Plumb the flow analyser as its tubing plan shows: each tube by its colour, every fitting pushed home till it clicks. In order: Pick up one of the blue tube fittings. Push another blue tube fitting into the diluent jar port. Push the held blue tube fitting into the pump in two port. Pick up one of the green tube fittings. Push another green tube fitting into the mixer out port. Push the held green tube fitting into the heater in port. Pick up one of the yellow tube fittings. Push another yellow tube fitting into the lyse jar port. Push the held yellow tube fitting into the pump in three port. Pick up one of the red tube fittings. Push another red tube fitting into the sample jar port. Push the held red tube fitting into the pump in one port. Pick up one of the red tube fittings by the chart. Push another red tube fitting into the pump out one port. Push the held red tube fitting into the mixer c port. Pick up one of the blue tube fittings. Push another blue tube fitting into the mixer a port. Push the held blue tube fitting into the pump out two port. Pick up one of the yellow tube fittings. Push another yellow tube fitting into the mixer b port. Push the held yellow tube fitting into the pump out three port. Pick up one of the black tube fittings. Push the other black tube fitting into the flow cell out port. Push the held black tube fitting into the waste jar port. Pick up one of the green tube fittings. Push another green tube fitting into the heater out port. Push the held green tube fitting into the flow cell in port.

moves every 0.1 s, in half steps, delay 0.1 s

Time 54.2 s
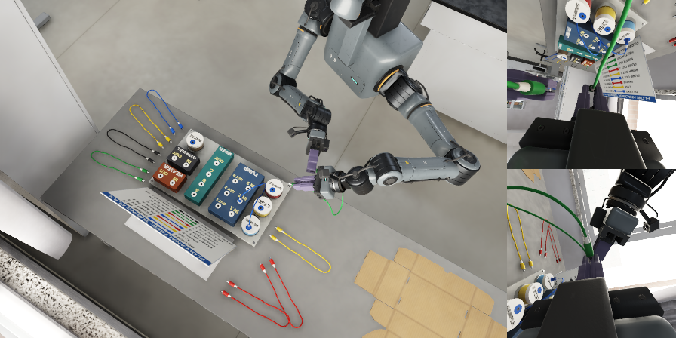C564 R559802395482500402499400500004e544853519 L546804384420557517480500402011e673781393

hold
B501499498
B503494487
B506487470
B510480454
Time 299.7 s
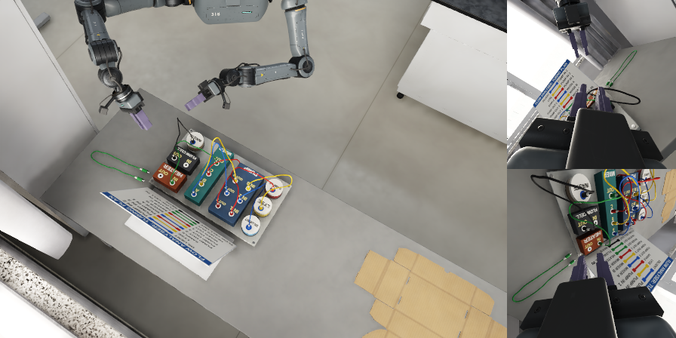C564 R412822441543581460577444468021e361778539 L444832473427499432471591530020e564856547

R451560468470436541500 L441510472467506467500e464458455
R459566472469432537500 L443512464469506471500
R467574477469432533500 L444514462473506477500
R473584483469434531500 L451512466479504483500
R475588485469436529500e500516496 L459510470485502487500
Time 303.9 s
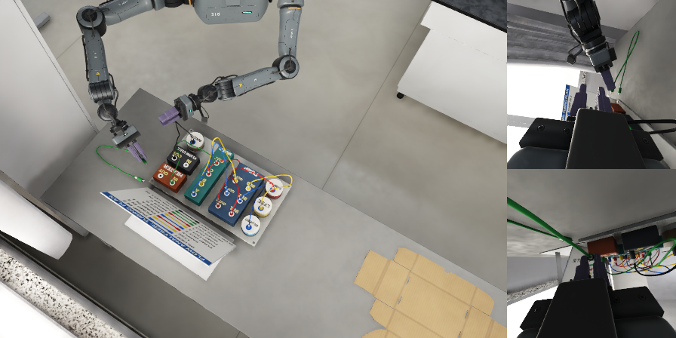C564 R407853431555557439574500567012e353796547 L423836459422500437500600500020e546843536

R517450571502504500500
R517452573502502500500
R517452571500502500500
R515454569500504500500
R514458563
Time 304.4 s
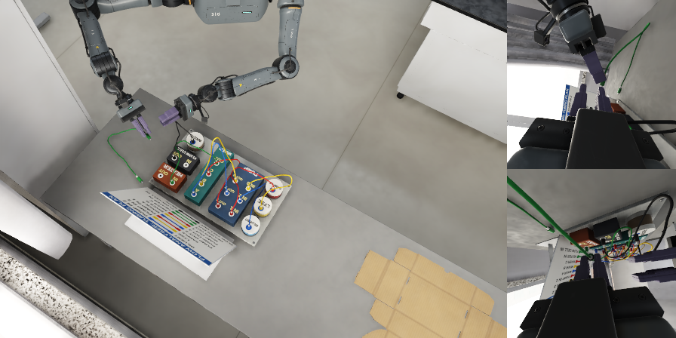C564 R411840451552557437577501564012e345796565 L423836459422500437500600500020e546843536

R512468548500502500500
R507478530
R503490514
hold
hold
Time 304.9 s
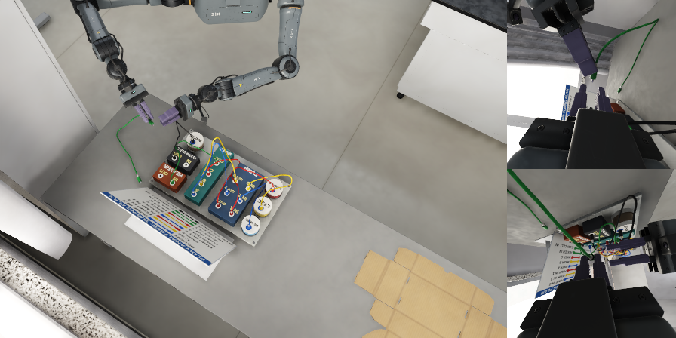C564 R413834459552557436577501563012e343797571 L423836459422500437500600500020e546843536

L492500492500500498500
L483500483
L473498475498498500500
L469498473
R500498500 L475498479
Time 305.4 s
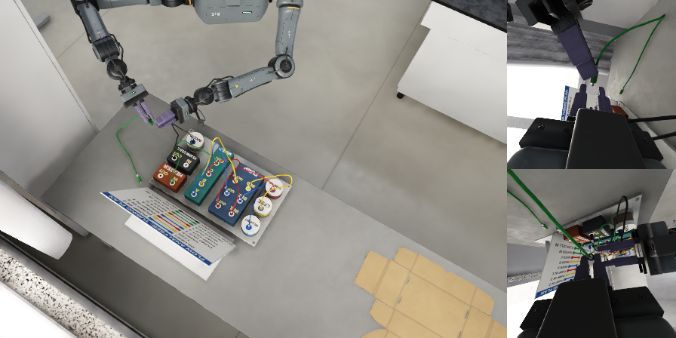C564 R413835459552557436577501564012e343797570 L418836454423500436500600499020e539841535

L485500487
R502500500 L496502494500500498500
hold
hold
L500500500500500500480
hold
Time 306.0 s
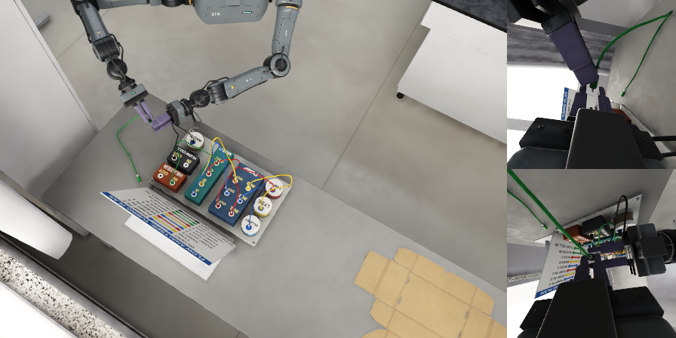C564 R413834459552557436577500564012e343797570 L416836452423500436501600499020e536839534

hold
hold
hold
hold
hold
hold
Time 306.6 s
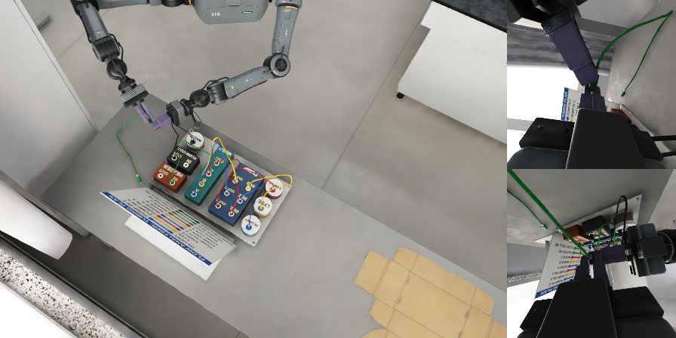C564 R413834459552557436577500564012e343797570 L416836452423500436501600499004e536839534

hold
hold
R500500500500500500510
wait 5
R496496504
R492490510
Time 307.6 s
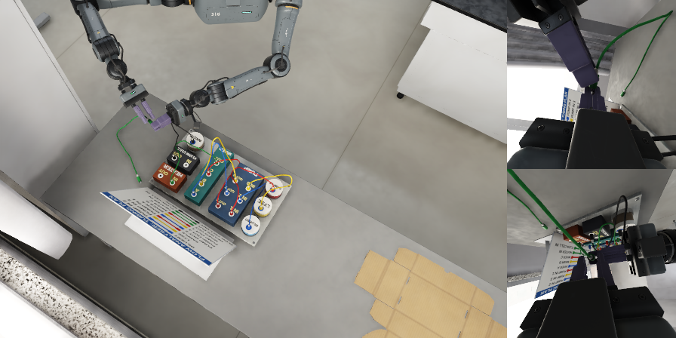C564 R413834459552557436577500564022e343797571 L416836452423500436501600499004e536839534

R484486513502502500500 L502500504
R474484507504506502500 L510500510
R469490487508510504500 L523500519
R470504457514516503500 L535500527
R471516431518522505500 L535500527
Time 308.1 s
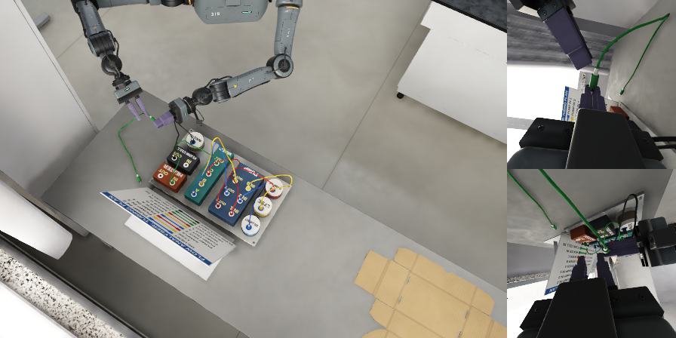C564 R406832457546562436582498557022e343795569 L421836457423500436501600499004e542842535

R471524417518526507500e531466419 L527498519
R471528415518528507500e537462417 L514498511
R471534421518528509500
R479552433518530509500 L500500502
R492566444516530509500
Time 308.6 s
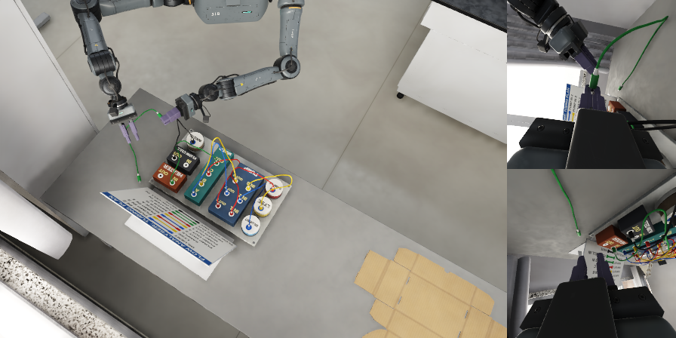C564 R398841435525576440594496534022e354788546 L425836459423500436501600499004e547844536

R500576456514530509500
R503580464512528508500
R503568472510524508500
R501548482506518506500
R502528490504510504500
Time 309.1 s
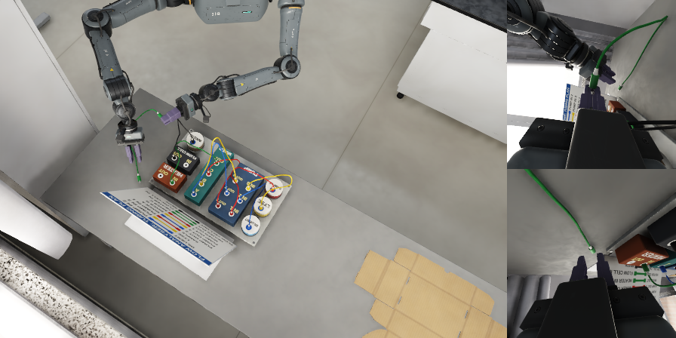C564 R399860426506583445599500510022e366790531 L425836459423500436501600499004e547844536

R500512496
hold
hold
hold
hold
L506500506
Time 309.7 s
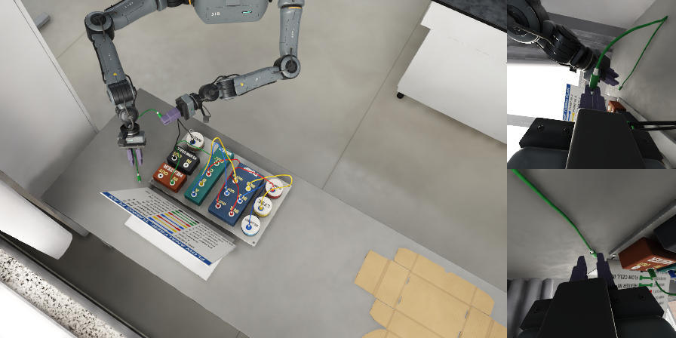C564 R399861425505584446600500509022e367790530 L425836459423500436501600499004e547844536

L514500511
L525502519
L533500527
L537500531
L535500531
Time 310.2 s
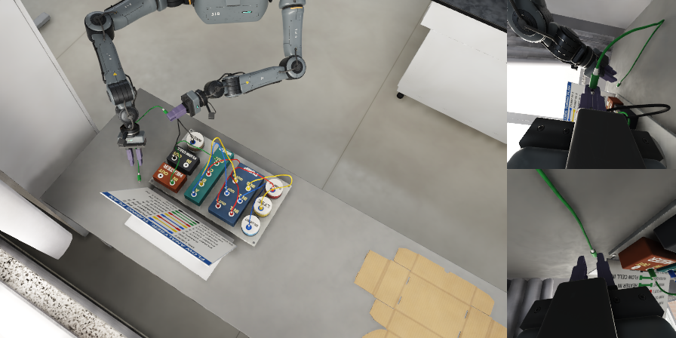C564 R399861425505584446600500509022e367790530 L432836465423500436501600499004e556846538

L527500523
L517500513
L506500506
hold
hold
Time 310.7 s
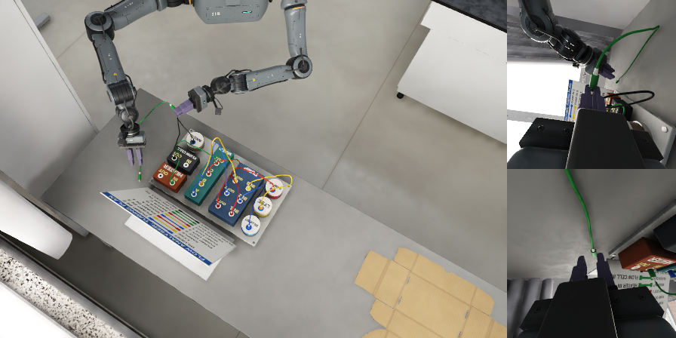C564 R399861425505584446600500509022e367790530 L436836469423500436501600499004e561848540

hold
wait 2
L508500504
L514500511e520498501
L525500521
L533500527
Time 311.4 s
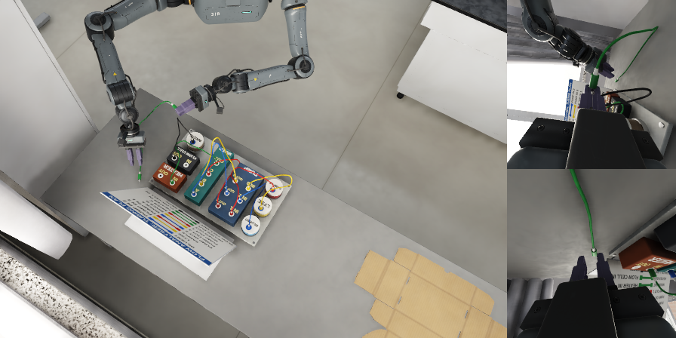C564 R399861425505584446600500509022e367790530 L439836472423500436501600499004e565848541

L537500529
L535500529
L527498523
L519500515
L508500506
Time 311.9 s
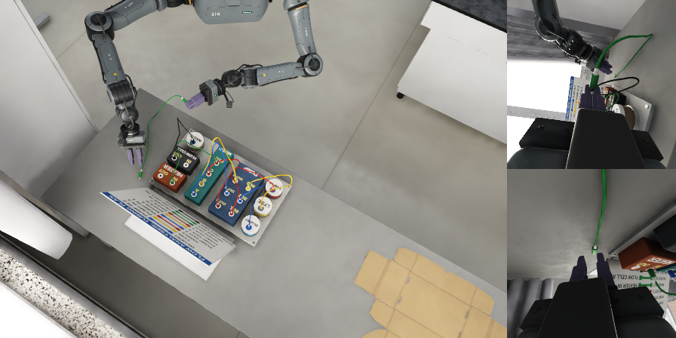C564 R399861425505584446600500509022e367790530 L448836478423500436501600499004e574849545

hold
hold
hold
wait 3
R502500502500508500500
R508500504500518500500e510492492
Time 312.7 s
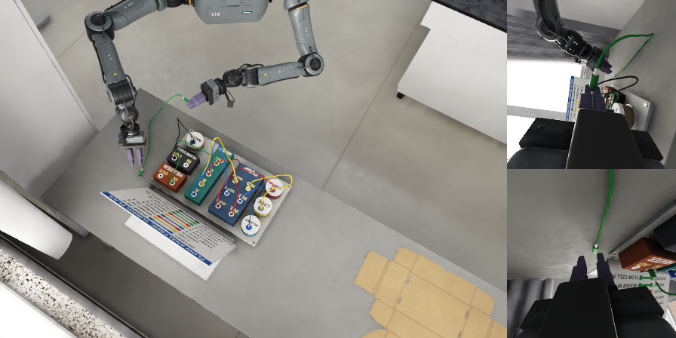C564 R399861425504584446600500508022e367790530 L448836478423500436501600499004e574849545

R514500505500530500500e516488489
R518500507498540500500
R522500511500546500500
R523500513500548500500
R522500511500548500500
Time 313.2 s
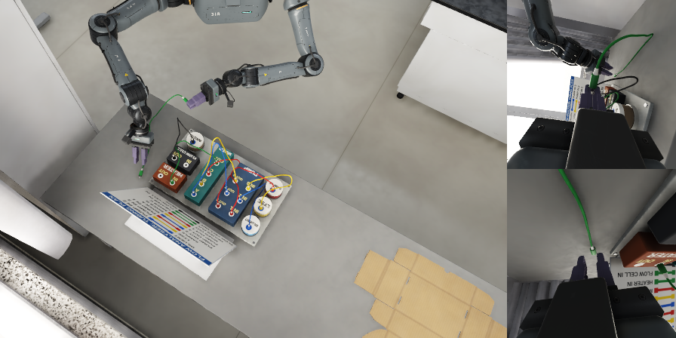C564 R404861428486584447596500474022e375788524 L448836478423500436501600499004e574849545

R520500511500544500500
R516500509500534500500
R510500506500522500500
hold
R500500502
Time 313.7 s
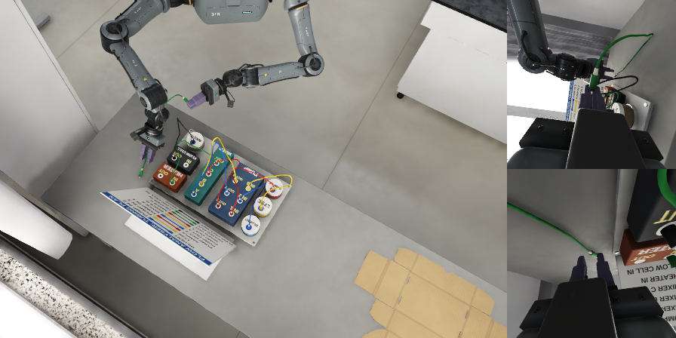C564 R408861430470584454584499445022e384788518 L448836478423500436501600499004e574849545

hold
hold
hold
R500500500500502500500
hold
hold
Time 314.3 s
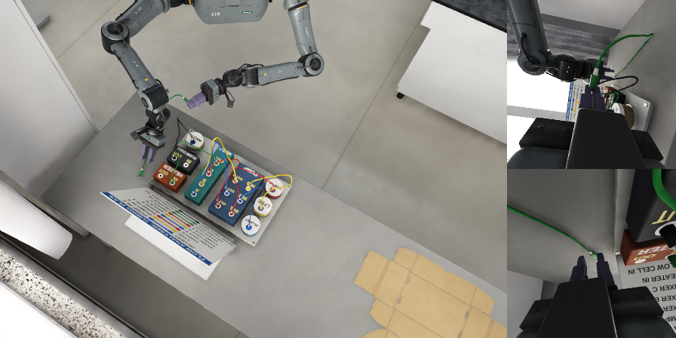C564 R408861430470584454583499444022e384788518 L448836478423500436501600499004e574849545

hold
R496502492494500504504
R489506484486500511500
R485512477477500517500
R481516469469498521500
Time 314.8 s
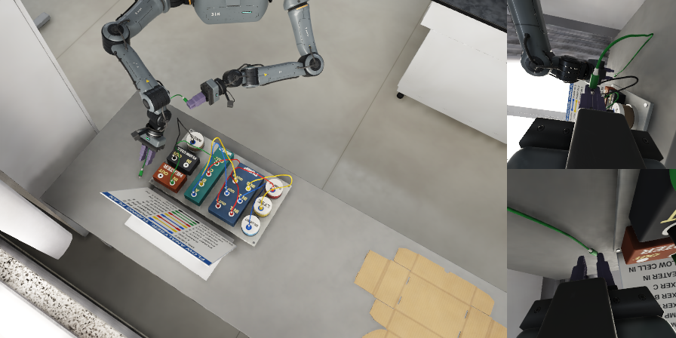C564 R406862427464576446583500444026e384790517 L448836478423500436501600499004e574849545

R479518469469498521500
R479518471473500519500
R485522479482500511500
R492522488492500504500
R496514494
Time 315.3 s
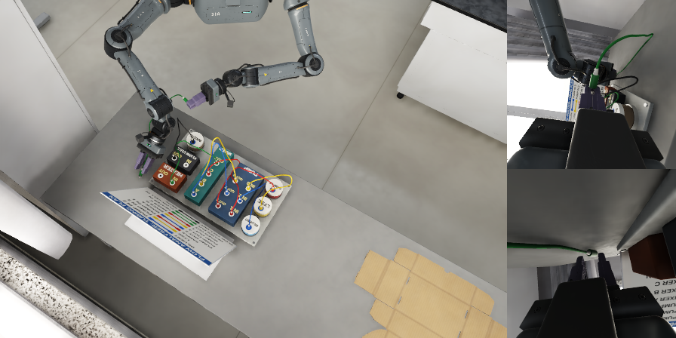C564 R401868420455558432583500444026e385795517 L448836478423500436501600499004e574849545

R500508498498500500474
R500504498
R498502500500500500500
hold
hold
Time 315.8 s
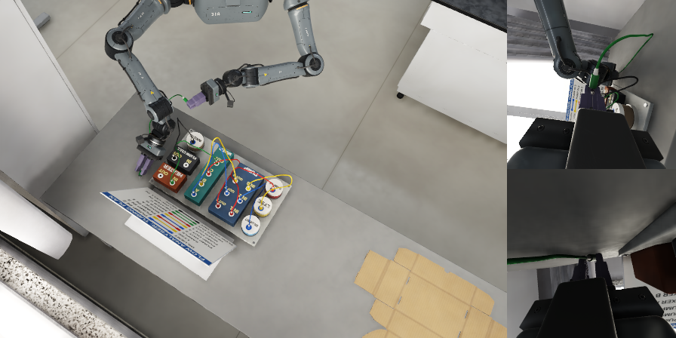C564 R401869420455558432583500444012e385795517 L448836478423500436501600499004e574849545

hold
hold
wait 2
R502484500500500498500 L504494496506500504500
R502466500498502492500e492478504 L508486490512500510500
R502446498495508480500 L509476482517500515500
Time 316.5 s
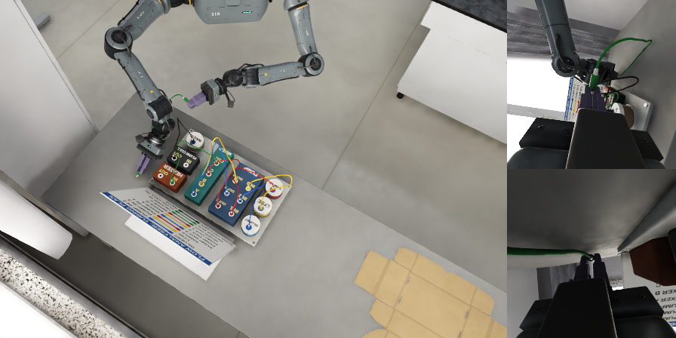C564 R401865420456558432583497444012e384793517 L449835477423501436497600504004e574849545

R504432498493514468500 L513468475523500519500
R506418498490520452500 L517460471531502525500
R510408498490526440500 L521456467535502529500
R512408498491530434500 L523452463537502531500
R512410498491534432500 L522450459541502532500
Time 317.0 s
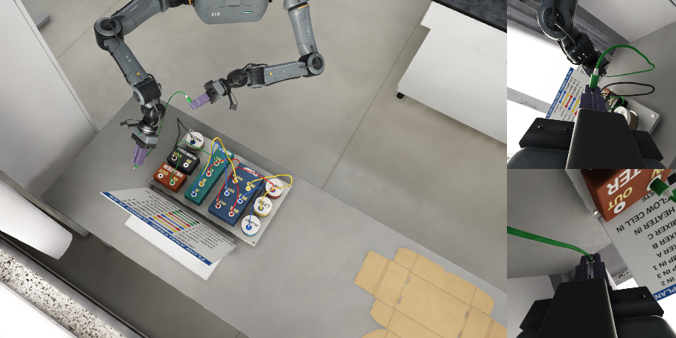C564 R403843420473570434558457431012e376787523 L454823469422500437474591533004e574847543

R512412498495536432500 L524456457543502532500
R514412497499536432500e498474506 L524466459541500532500
R518418495503538434500e510470500 L526486457541500534500
R524428493507540434500 L526508455543500534500
R536452489512540436500 L526524457543502532500
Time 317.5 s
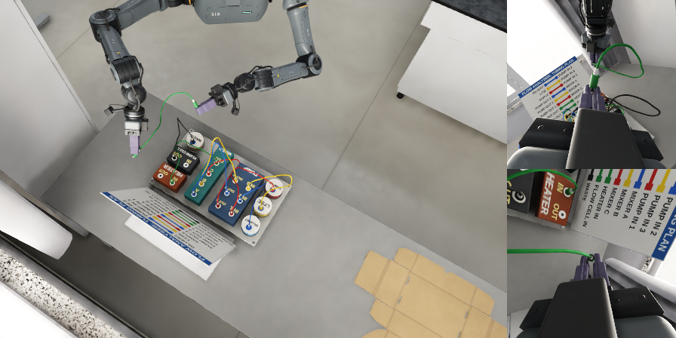C564 R408820418499580439493439421012e377781524 L461817457421500438450558564004e571847542

R545478484514542437500 L526534457541502532500e490512506
R551514482518542437500 L526540457539500530500
R551546482522542439500 L527540461537500529500
R540574488524540445500 L521538467533500525500
R526590493522536451500 L517532473527500521500
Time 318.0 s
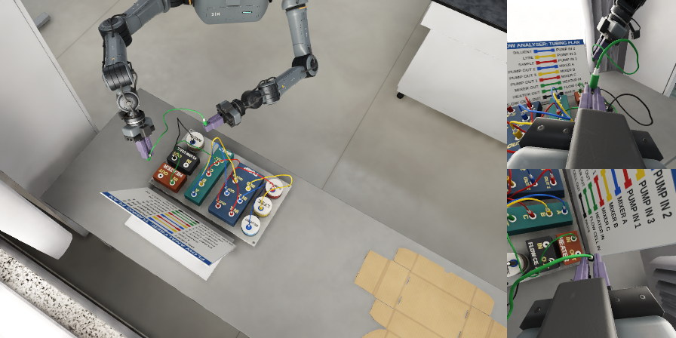C564 R421826414524583450435476428012e386786517 L468827446421500439440515578004e568851544

R514594495519528461500 L513524479521500515500
R508584500513520473500 L507516486512500510500
R504564500507512486500 L504506492506500506500
R500542500504504494500
R500520500
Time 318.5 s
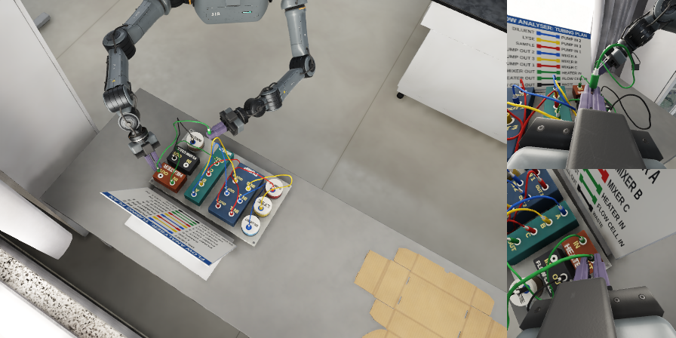C564 R423846414535582455421500439012e385798516 L470831442421500439439500579004e566852545

hold
hold
hold
R500510500
R500522498500502500500
R498528498
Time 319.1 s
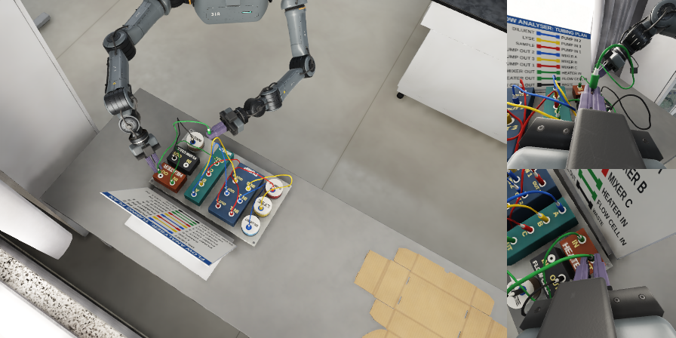C564 R423849414535582455420500439012e385800517 L470831442421500439439500579004e566852545

R498526500
R500520500
R500514500
R500514500 L500500500
R496516502
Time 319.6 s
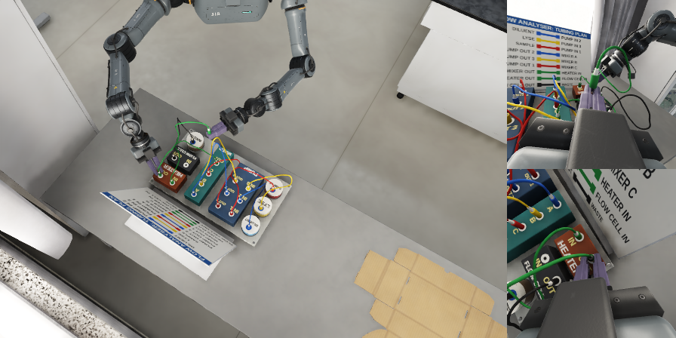C564 R423854414535582454420500439012e384802517 L470831442421500439439501579004e566852545

R496520504
R494524504
R494528506
R494530506
R494530506
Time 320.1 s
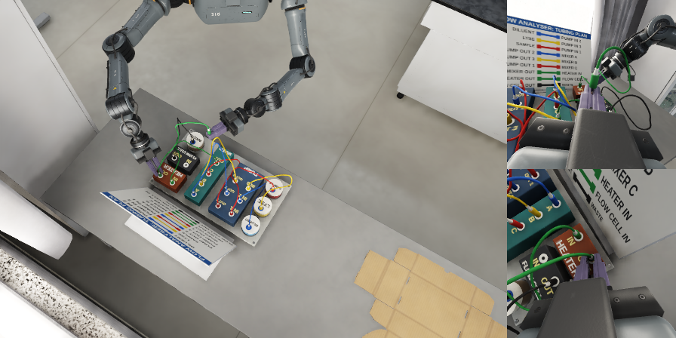C564 R423856414536581453421500439012e383804518 L470831442421500439439501579004e566852545

R494522506
hold
hold
R496512504502502502500
R498502500500500500512
R500500500
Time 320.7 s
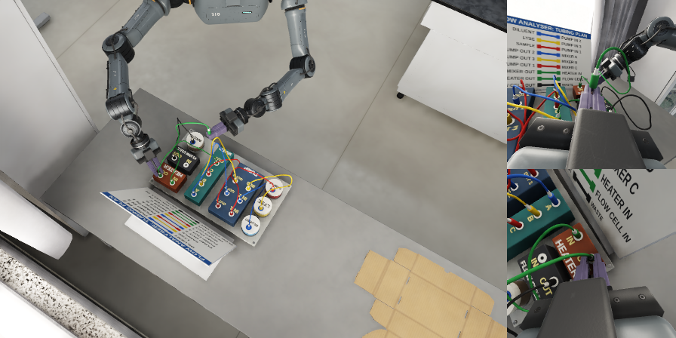C564 R423856414536580453421500439012e382805518 L470831442421500439439501579004e566852545

hold
hold
R500496500
R496490504
R492480510
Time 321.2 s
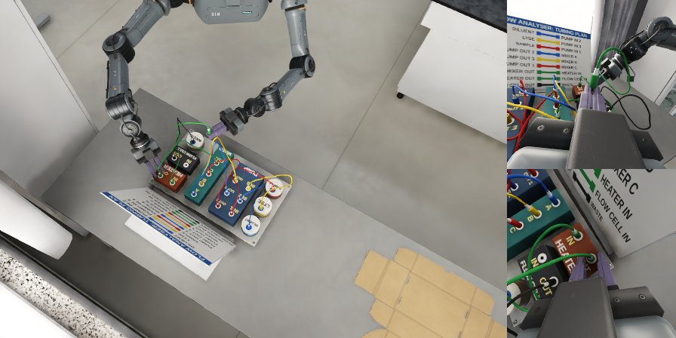C564 R423855414536580453421500439024e382804518 L470831442421500439439501579004e566852545

R491464516e478480513
R491448524
R501436530
R519428533
R539424536502500502500
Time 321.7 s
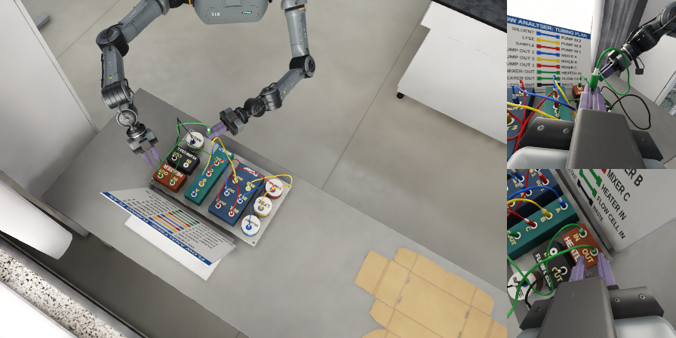C564 R422842420536580453421500439024e376798522 L469831443421500439439500579004e566852544

R552422538
R558420538e504454500
R560422540502500500500e506434502
R562430544e506430506
R566444549502500502500e508436508
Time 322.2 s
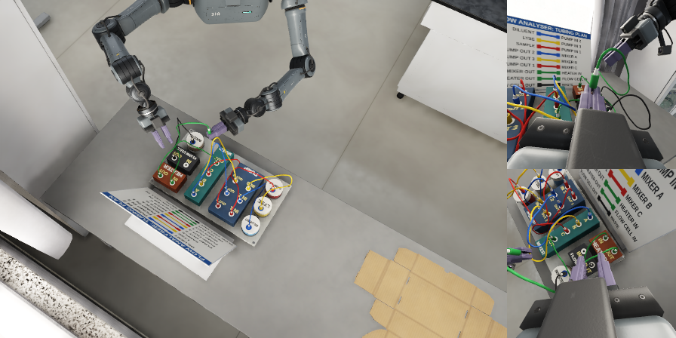C564 R437820431535581453420500440024e377784523 L470831442421500439439501579004e566852545

R572460559e506444510
R577470563e505444514
R574482561e510450510
R572490555e516468501
R560504538e518488493
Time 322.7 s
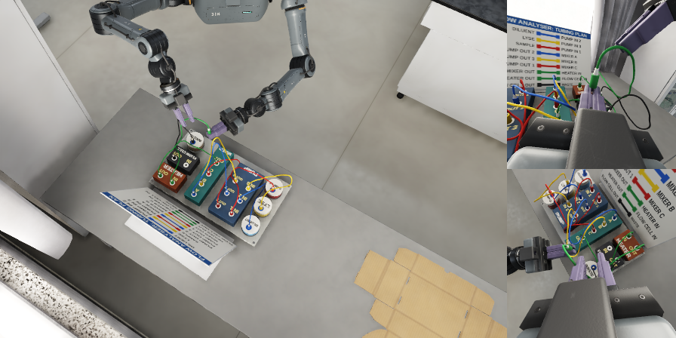C564 R457811447534582454420499440024e380771525 L470831443421500439439500579004e566852545

R547514518
R528518501
R516518493
R506512494
hold
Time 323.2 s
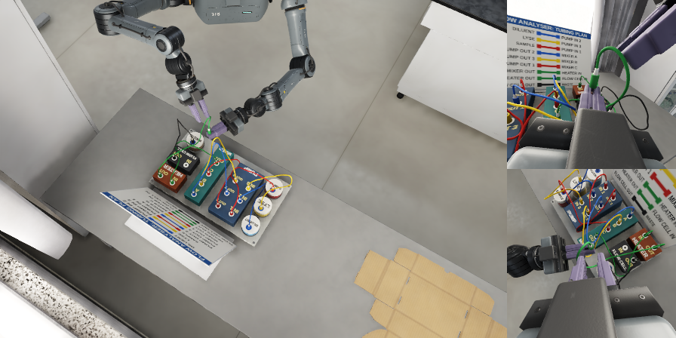C564 R466815450534582454420500440024e383771523 L470831442421500439439500579004e566852545

hold
hold
hold
hold
hold
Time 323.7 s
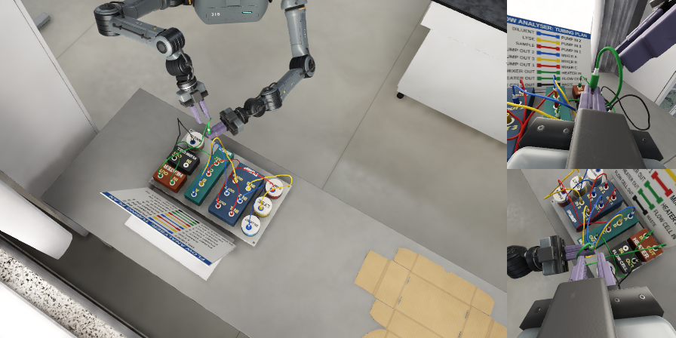C564 R466815450535582454420500440024e383771523 L470831442421500439439500579004e566852545

hold
hold
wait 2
R504508496
R508516492
R512526488
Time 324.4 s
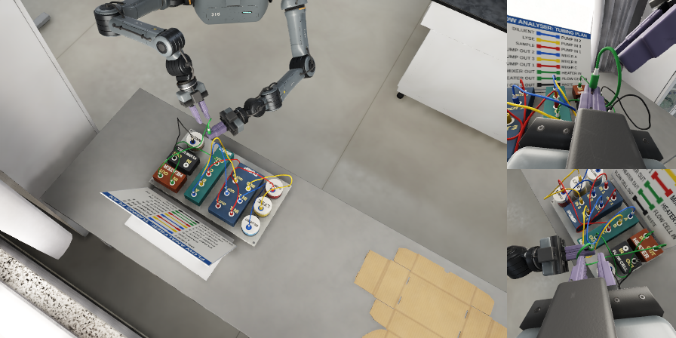C564 R467816449535582454420500440024e384772522 L470831442421500439439500579004e566852545

R513532483
R513530485
R512524488500500498500
R506518490
R504510494
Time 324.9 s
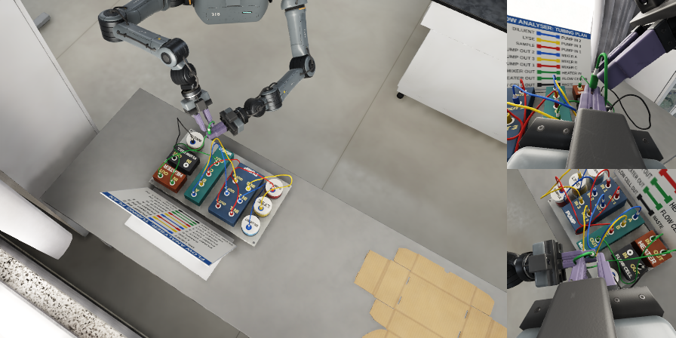C564 R470824445535582454420500440024e386776519 L470831442421500439439500579004e566852545

R502504498
hold
R500500500
R500500500500500500476
hold
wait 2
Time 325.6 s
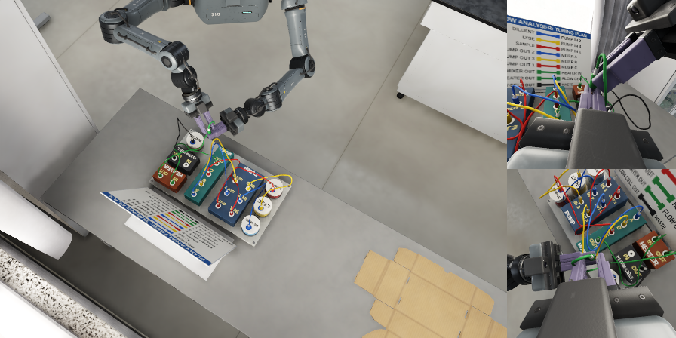C564 R470825445535582454420500440024e386776519 L470831442421500439439500579004e566852545

hold
hold
hold
hold
L500500500500500500516
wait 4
